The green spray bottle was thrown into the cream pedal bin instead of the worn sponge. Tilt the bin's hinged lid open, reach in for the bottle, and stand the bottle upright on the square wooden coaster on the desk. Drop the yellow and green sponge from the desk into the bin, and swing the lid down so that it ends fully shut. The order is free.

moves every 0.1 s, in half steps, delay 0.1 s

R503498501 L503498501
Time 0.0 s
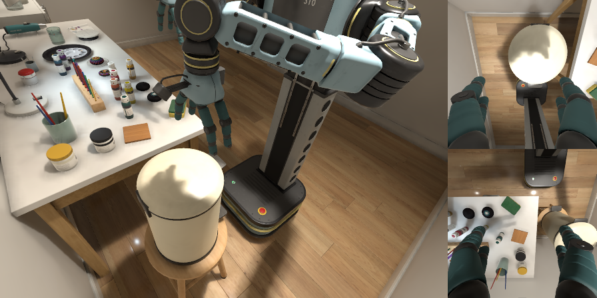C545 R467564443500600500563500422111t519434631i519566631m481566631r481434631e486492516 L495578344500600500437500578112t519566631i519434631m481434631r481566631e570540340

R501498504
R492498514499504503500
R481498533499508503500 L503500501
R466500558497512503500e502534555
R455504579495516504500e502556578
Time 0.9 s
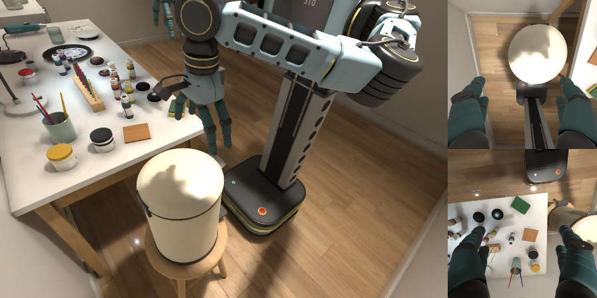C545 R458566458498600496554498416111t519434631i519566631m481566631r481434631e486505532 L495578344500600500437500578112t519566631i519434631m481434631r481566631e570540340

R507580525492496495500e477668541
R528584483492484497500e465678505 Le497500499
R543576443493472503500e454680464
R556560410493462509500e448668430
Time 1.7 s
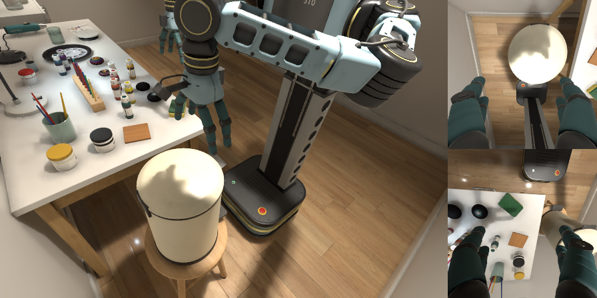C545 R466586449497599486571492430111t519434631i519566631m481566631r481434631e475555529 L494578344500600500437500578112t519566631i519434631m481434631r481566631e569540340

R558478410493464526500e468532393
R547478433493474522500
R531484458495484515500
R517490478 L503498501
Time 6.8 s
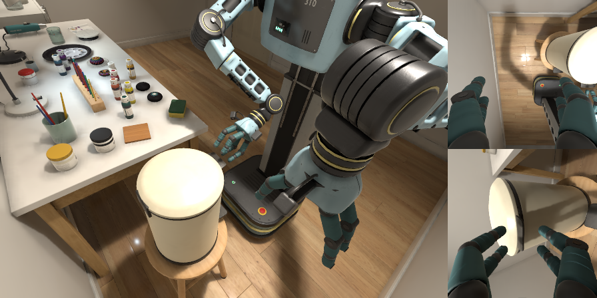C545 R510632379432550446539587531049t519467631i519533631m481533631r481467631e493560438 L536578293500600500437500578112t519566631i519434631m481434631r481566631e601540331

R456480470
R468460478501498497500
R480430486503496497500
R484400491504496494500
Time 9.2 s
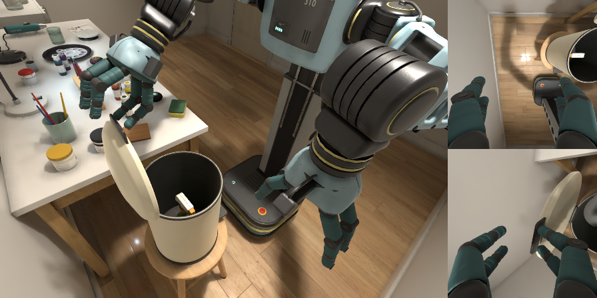C545 R453563332453571448548570552048t519467631i519531631m481533632r481467631e489528437 L536578293500600500437500578112t519566631i519434631m481434631r481566631e601539331

hold
R501500504498500501500i500501500
hold
hold
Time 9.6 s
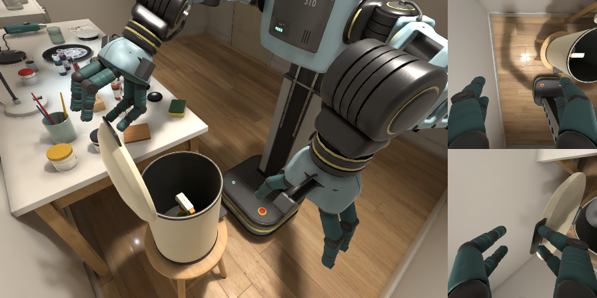C545 R452563331453571448547571553049t519467631i519532631m481533632r481467631e492529435 L536578293500600500437500578112t519566631i519434631m481434631r481566631e601539331

R512500515502500499500t500503499i500496499m500495499r500504499
R524502525503500497500t500511498i500484497m500484497r500516497
R544506541507502491500t500505499i500493499m500493499r500507499
R559516554513504484500t500512498i500483496m500483496r500517496
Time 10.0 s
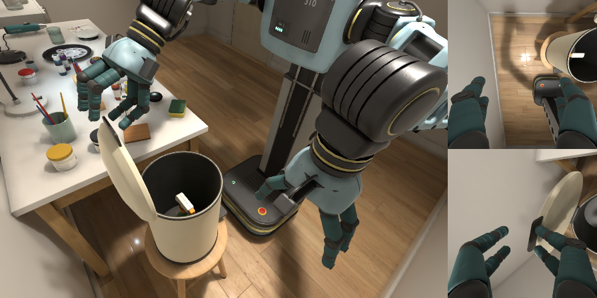C545 R454564332453572448548570553035t519474630i519525630m481525630r481475630e490529437 L536578293500600500437500578112t519566631i519434631m481434631r481566631e601539331

R568536560519508478500t500496501i500506501m500506501r500494501
R570560559525510471500i500508502
R567586553530512467500
R561604547532512466500r500495501
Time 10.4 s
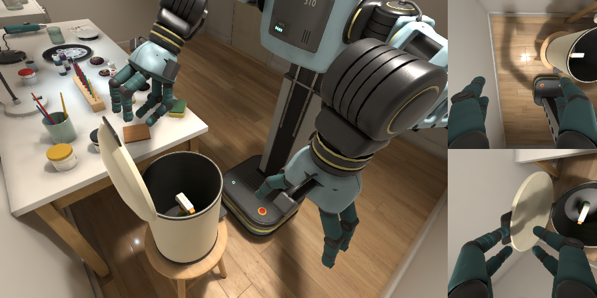C545 R464570341460581457558558557037t519472631i519526630m481526631r481474630e485527441 L536578293500600500437500578112t519566631i519434631m481434631r481566631e601539331

R558616544534512466500
R555618543532512466500
R552612542531512469500
R548602537528512472500
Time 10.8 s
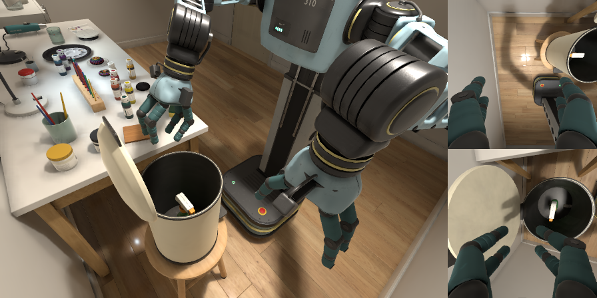C545 R473589347474593475571536561042t519471631i519529631m481529631r481471631e487534439 L536578293500600500437500578112t519566631i519434631m481434631r481566631e601539331

R537580531524508478500
R528558523518506485500
R516534515
R508516510505502496500
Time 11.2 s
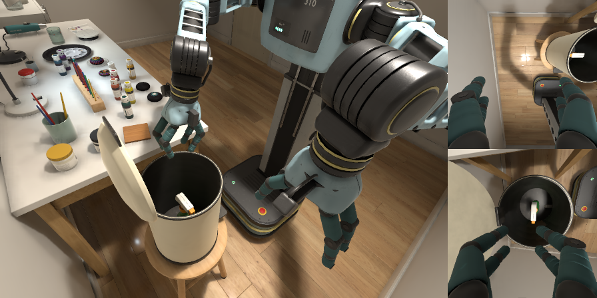C545 R480602352485598488577519561042t519471631i519529631m481529631r481471631e491541436 L536578293500600500437500578112t519566631i519434631m481434631r481566631e601539331

R503504507
hold
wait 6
R500500504 L500500504
R500508504e505508496 L500508504e496508500
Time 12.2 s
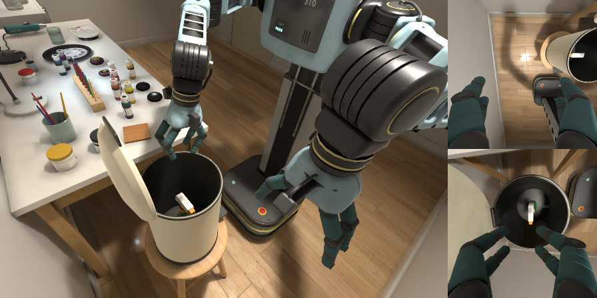C545 R480603352486598489578518561042t519471631i519529631m481529631r481471631e492542435 L536578293500600500437500578112t519566631i519434631m481434631r481566631e601539331

R502522506e504520499 L501522504e496522500
R502536506e505538496 L501536504e497538499
R501550504e505550496 L501552502e498546501
R500562504e507560495 L501562502e498556501
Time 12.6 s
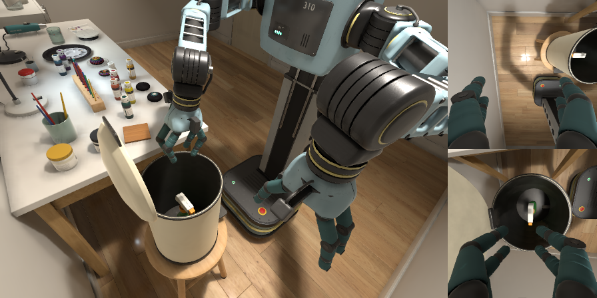C545 R480607352486598489578518561042t519471631i519529631m481529631r481471631e491544435 L536582293500600500437500578112t519566631i519434631m481434631r481566631e601542331

R500562504e507560495 L501560502e496556500
R501552504e505552496 L501550504e496552500
R501550504e505554496 L500550504e496552500
R501552504e505556496 L500552504e496556500
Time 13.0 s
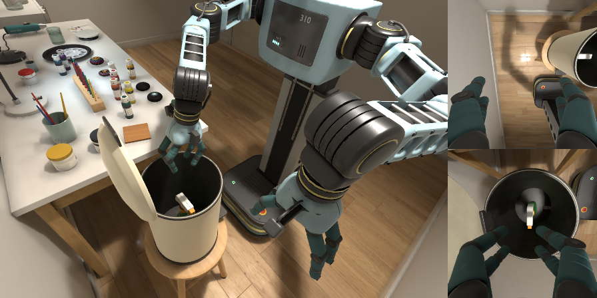C545 R480617352486598489578517561042t519471631i519529631m481529631r481471631e492553435 L536592293500600500437500578112t519566631i519434631m481434631r481566631e601551331

R501558504e505562496 L501558504e496562500
R501560504e505564496 L501558504e496562500
R501558504e504564499 L501558504e496562500
R501560504e504564499 L501560504e496562500
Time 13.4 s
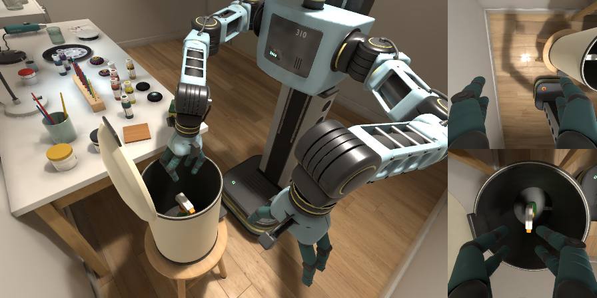C545 R480626352486598489578518561042t519471631i519529631m481529631r481471631e492562435 L536601293500600500437500578112t519566631i519434631m481434631r481566631e601560331

R500560504e506564498 L500560504e496564500
R500552504e505556496 L500552504e494556500
R500548504e505552496 L499548503e494552500
R501548504e505552496 L501548502e496548500
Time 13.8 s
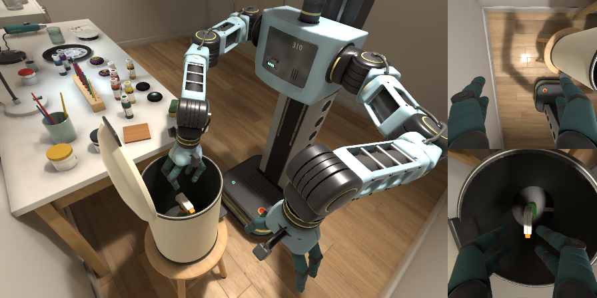C545 R480635352486598489578518561042t519471631i519529631m481529631r481471631e492572435 L536611293500600500437500578112t519566631i519434631m481434631r481566631e601569331

R501552504e505556496 L501552502e496554500
R501554504e503560497 L501554504e496558500
R501550504e503556497 L501548504e496560500
R500538504e502548499 L501538504e496550500
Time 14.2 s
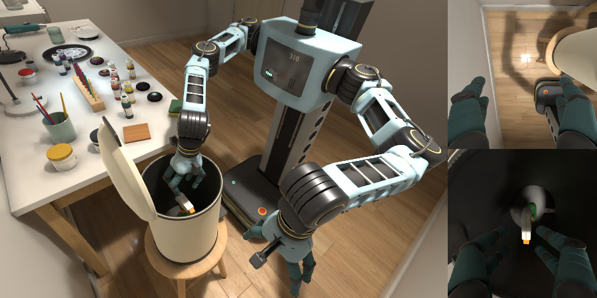C545 R480644352486598489578518561042t519471631i519529631m481529631r481471631e492580435 L536619293500600500437500578112t519566631i519434631m481434631r481566631e601578331

R500524504e503534497 L501522502e496534500
Le494514500
hold
hold
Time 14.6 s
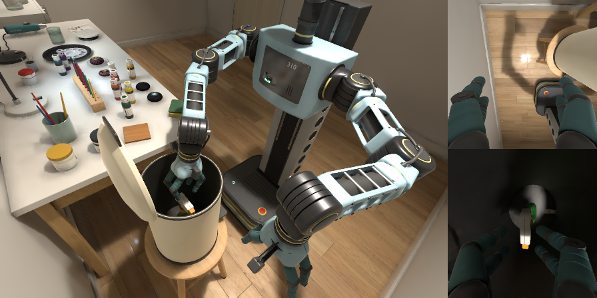C545 R480648352486598489578518561042t519471631i519529631m481529631r481471631e491586435 L536623293500600500437500578112t519566631i519434631m481434631r481566631e601584331

hold
hold
R499510503
R499524503
R496544501
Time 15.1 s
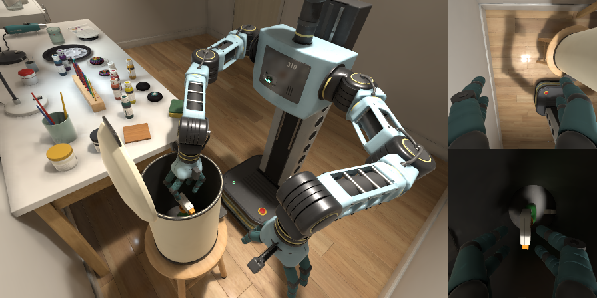C545 R480649352486598489578518561042t519471631i519529631m481529631r481471631e492587435 L536623293500600500437500578112t519566631i519434631m481434631r481566631e601584331

R496556501
R496562501
R497556503
R500546504
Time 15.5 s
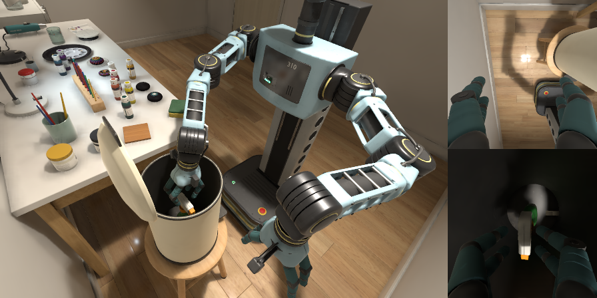C545 R479657352486598489578517561042t519471631i519529631m481529631r481471631e494591434 L536623293500600500437500578112t519566631i519434631m481434631r481566631e601584331

R501534504
R501520504
R501510504
hold
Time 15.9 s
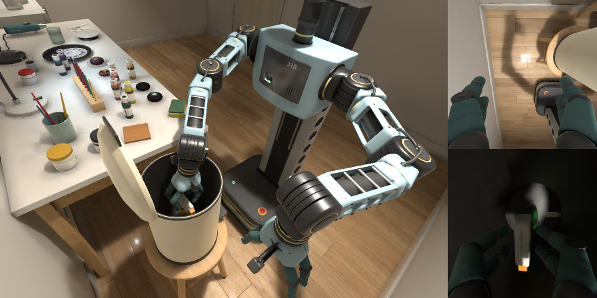C545 R479663352486598489578517561042t519471631i519529631m481529631r481471631e496594433 L536623293500600500437500578112t519566631i519434631m481434631r481566631e601584331

Rt500505500i500495500m500495500r500505500
hold
Rt500505500i500495500m500495500
Rt500505500i500495500m500495500r500505500
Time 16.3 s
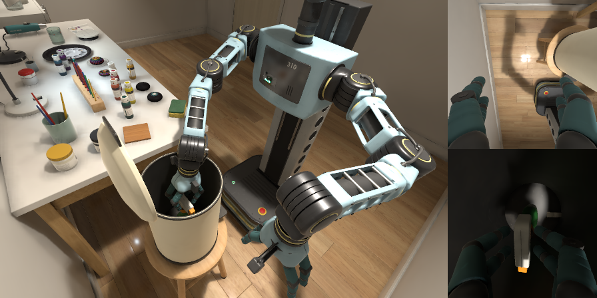C545 R479663352486598489578518561034t519475631i519525631m481525631r481474631e496594433 L536623293500600500437500578112t519566631i519434631m481434631r481566631e601584331

Rt500505500i500495500m500495500r500505500
Rt500505500i500495500m500495500
Rt500505500i500495500m500495500r500504500
Rt500505500i500495500m500495500r500504500
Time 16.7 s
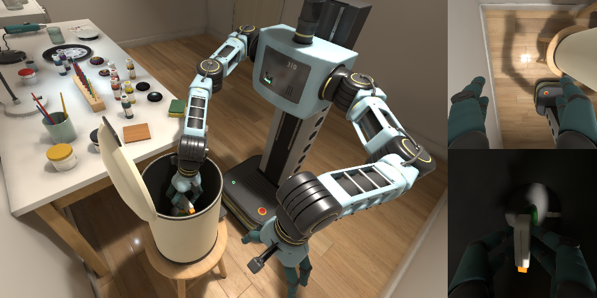C545 R479663352486598489578518561023t519481631i519520631m481520631r481479631e496594433 L536623293500600500437500578112t519566631i519434631m481434631r481566631e601584331

Rt500499500i500499500m500501500r500504500
Rt500501500i500498500m500499500r500501500
Rt500508497i500487495m500487496r500511496
Rt500516494i500477490m500476490r500521491
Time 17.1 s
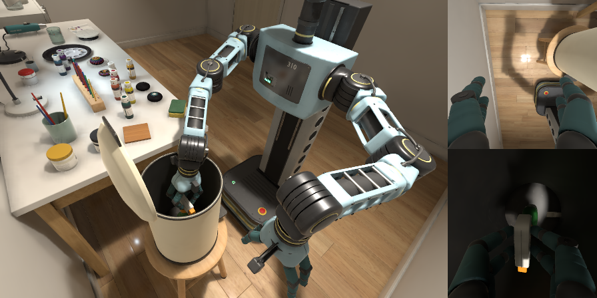C545 R479663352486598489578518561022t519481631i519519632m481520631r481481631e496594433 L536623293500600500437500578112t519566631i519434631m481434631r481566631e601584331

Rt500520491i500470485m500470485r500527486
R500492504i500472486m500472486r500527487
R501480504
R501456504 L501498504
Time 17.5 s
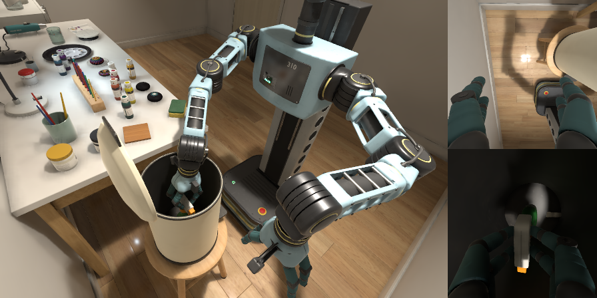C545 R479663352486599490578517561018t519483630i519518631m481517631r481483630e496594433 L536623293500600500437500578112t519566631i519434631m481434631r481566631e601584331

R501430504i500472486
R501422504
R501424504
R502448506
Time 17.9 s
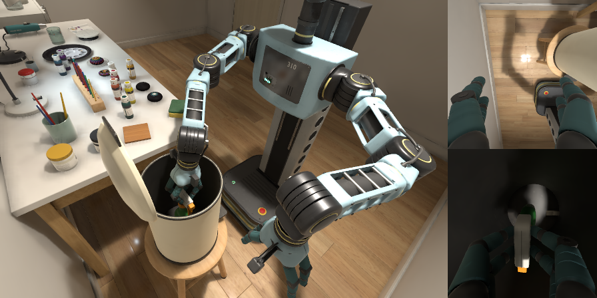C545 R479654352486598489578518561018t519483630i519518631m481518631r481483630e493590434 L536623293500600500437500578112t519566631i519434631m481434631r481566631e601584331

hold
hold
R501492504
hold
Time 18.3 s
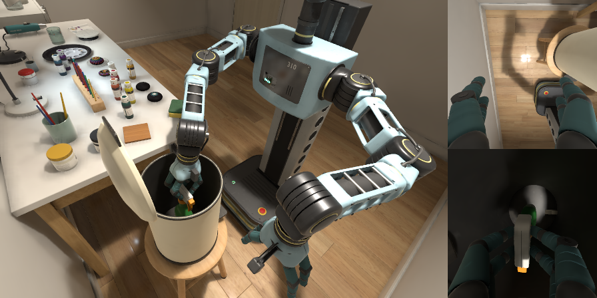C545 R479650352486598489578517561018t519483630i519518631m481518631r481483630e492587435 L536623293500600500437500578112t519566631i519434631m481434631r481566631e601584331

hold
R502482506
R503468507
R502440512
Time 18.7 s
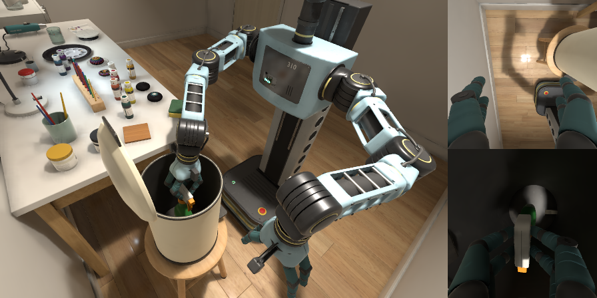C545 R479649352486598489578517561018t519483630i519518631m481518631r481483630e492587435 L536623293500600500437500578112t519566631i519434631m481434631r481566631e601584331

R504416516
R505390519
R508370521
R507358523
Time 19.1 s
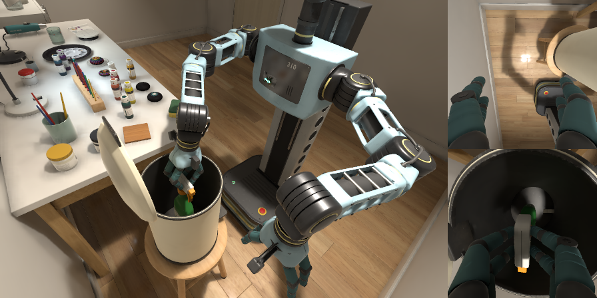C545 R480636354486598489578518561018t519483630i519518631m481518631r481483630e489581437 L536623293500600500437500578112t519566631i519434631m481434631r481566631e601584331

R509354524
R507352525
R507352525
R506352526
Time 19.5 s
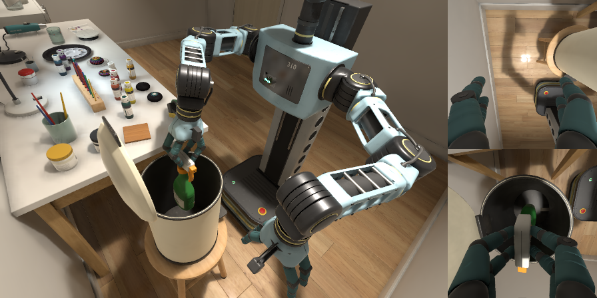C545 R481613357486598489578518561018t519483630i519518631m481518631r481483630e488571439 L536623293500600500437500578112t519566631i519434631m481434631r481566631e601584331

R503356531502500499500
R493362539
R483372549
R464390563501500497500
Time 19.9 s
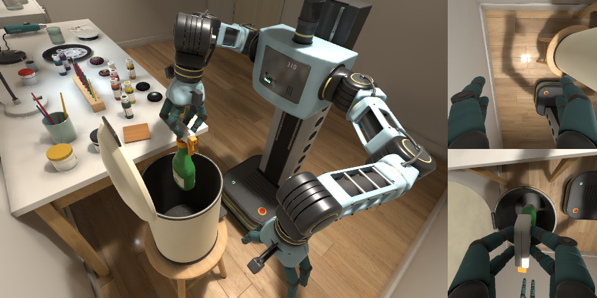C545 R481591361486599490578517561018t519483630i519518631m481518631r481483630e490560440 L536623293500600500437500578112t519566631i519434631m481434631r481566631e601584331

R448412576 L500498504
R428440587
R416464594
R405482598
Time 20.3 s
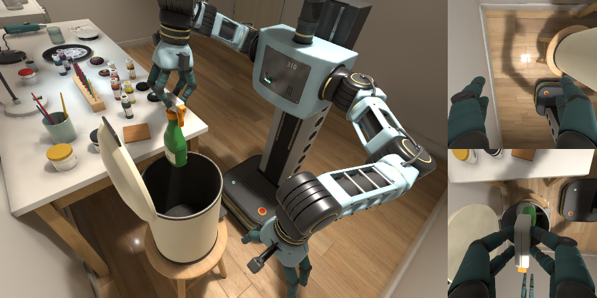C545 R472578373487599490578516561018t519483630i519518631m481518631r481483630e487554447 L536623293500600500437500578112t519566631i519434631m481434631r481566631e601584331

R399494601e440498585
R397502601502500499500e447504586
R400510602e452508582
R399520601e455518579
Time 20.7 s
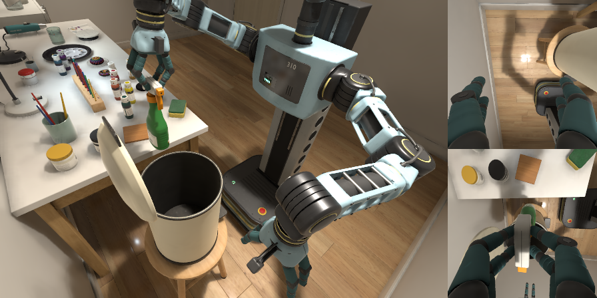C545 R456577388488599490578516561018t519483630i519518631m481518631r481483630e476554461 L536623293500600500437500578112t519566631i519434631m481434631r481566631e601584331

R401528600
R401534600502500499500
R404536597
R412534589t500517493m500472486
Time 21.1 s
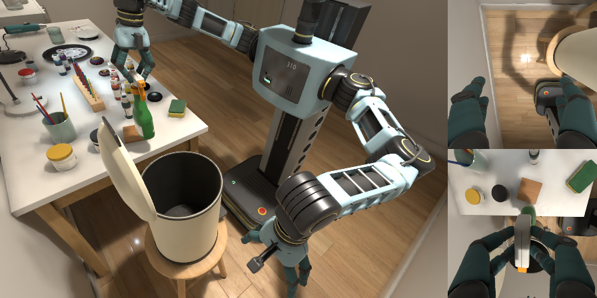C545 R440582404488599491578515561018t519483630i519518631m481518631r481483630e469557475 L535623293500600500437500578112t519566631i519434631m481434631r481566631e601584331

R421530579503500501500
R440522561
R458516546
hold
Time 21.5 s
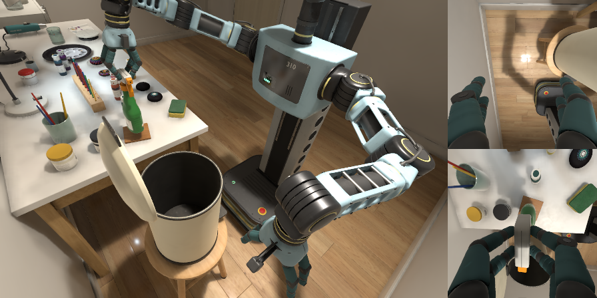C545 R428588416488599491578515561018t519483630i519518631m481518631r481483630e466561484 L535623293500600500437500578112t519566631i519434631m481434631r481566631e601584331

R490500514500500500500
hold
hold
hold
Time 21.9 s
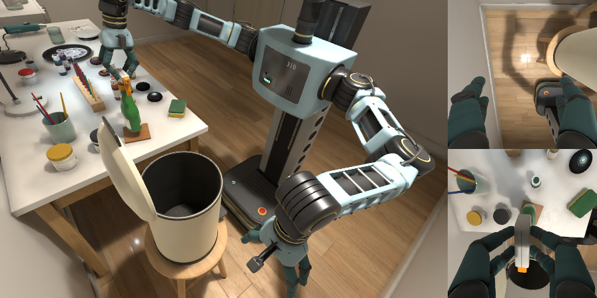C545 R426589418488599492577514562018t519483630i519518631m481518631r481483630e465562486 L535623293500600500437500578112t519566631i519434631m481434631r481566631e601584331

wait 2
R504496500
hold
R504496500
hold
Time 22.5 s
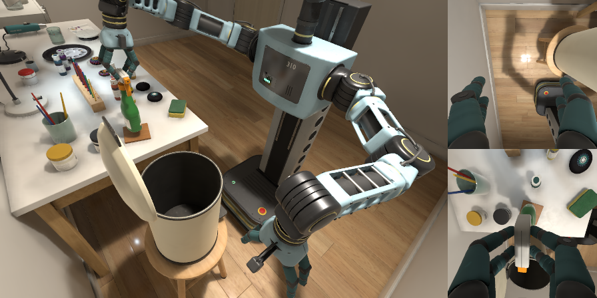C545 R426589418488599492578514561018t519483630i519518631m481517631r481483630e465562486 L535623293500600500437500578112t519566631i519434631m481434631r481566631e601584331

hold
R504502500
R504510500
R505520502
R505528502
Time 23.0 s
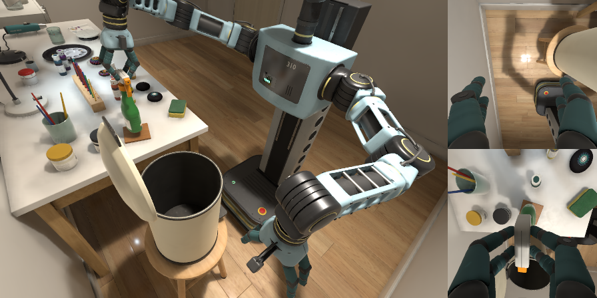C545 R426590418488599492578514561018t519483630i519518631m481517631r481483630e465562486 L535623293500600500437500578112t519566631i519434631m481434631r481566631e601584331

R505528502
R504524500499502498500
R503514501
R503512501t500513495i500478490m500478490r500520491
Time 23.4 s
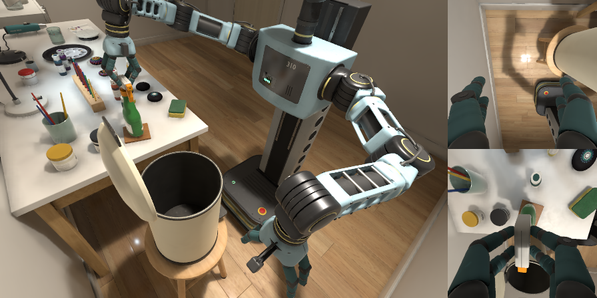C545 R426595418488599492578514561018t519483630i519518631m481518631r481483630e465565488 L535623293500600500437500578112t519566631i519434631m481434631r481566631e601584331

R503506503500500500500t500504499i500492498m500492498r500507498
Rt500499500i500501500m500501500r500499500
Rt500497500i500503500m500503500r500497500
Rt500495500i500505500m500505500r500495500
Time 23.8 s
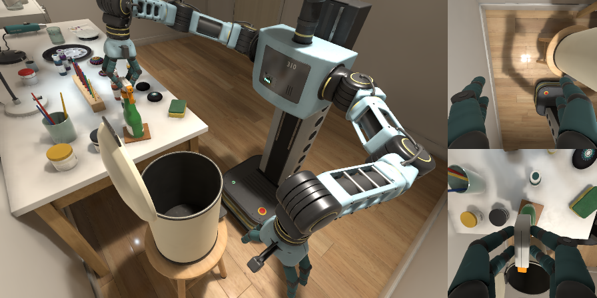C545 R427596418489599492578514561020t519482631i519519631m481519631r481482631e464565488 L536623293500600500437500578112t519566631i519434631m481434631r481566631e601584331

Rt500489500i500511500m500511500r500489500
Ri500509500
Rt500494500m500506500r500494500
hold
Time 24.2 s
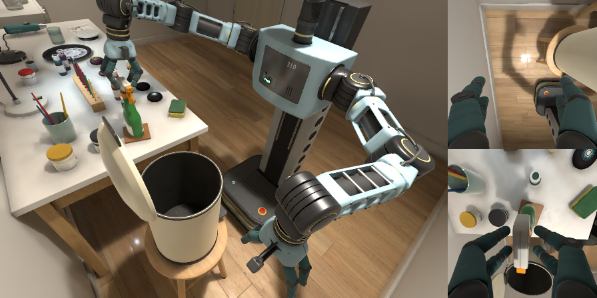C545 R427596418489599492578514561039t519472631i519527631m481527631r481473631e464565488 L535623293500600500437500578112t519566631i519434631m481434631r481566631e601584331

hold
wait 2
R501484502t500488500i500512500m500512500r500488500
R503466503t500480500i500519500m500520500r500480500
R508448510500504500500t500483500
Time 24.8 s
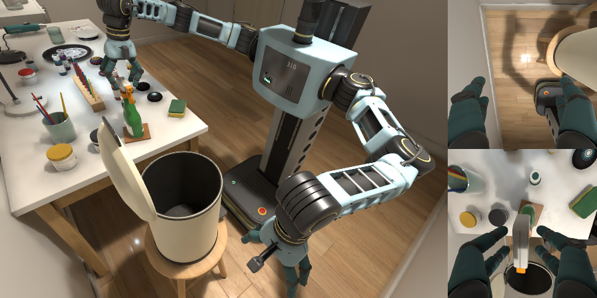C545 R427596418489599492578514561047t519468631i519532631m481531631r481469631e464565488 L536623293500600500437500578112t519566631i519434631m481434631r481566631e601584331

R517440521499510498500
R535460542500518496500
R552488564502526493500i500502500
R566518584502530493500
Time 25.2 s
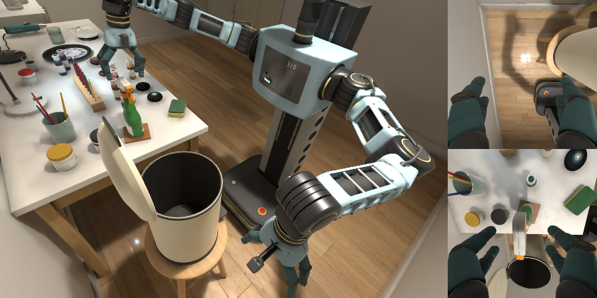C545 R429588420489599492581513558080t519451631i519548631m481548631r481452631e465562489 L536623293500600500437500578112t519566631i519434631m481434631r481566631e601584331

R575538596501534491500e502526606
R579550600503536490500e510528612
R582554603503536490500e516534609
R584556603505536490500e523536605
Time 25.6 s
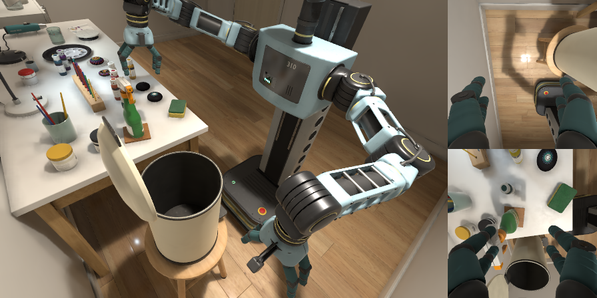C545 R440592433491599494590511543081t519451631i519549631m481549631r481451631e466566505 L536623293500600500437500578112t519566631i519434631m481434631r481566631e601584331

R584558603505536490500
R579562596505536490500
R572570588505536490500
R555586567505536490500
